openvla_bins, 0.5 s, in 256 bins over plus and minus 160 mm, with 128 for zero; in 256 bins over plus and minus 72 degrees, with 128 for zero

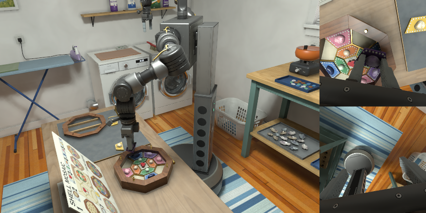R -99 -639 1924, 5 89 46, 37 -44 82, 110. L -135 178 1091, 4 89 46, 8 -46 88, 31. Base. Camera 763, -5 -89 -46

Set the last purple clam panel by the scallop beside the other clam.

128 128 128 128 128 128 255 207 156 89 128 143 136 0 128 128 128
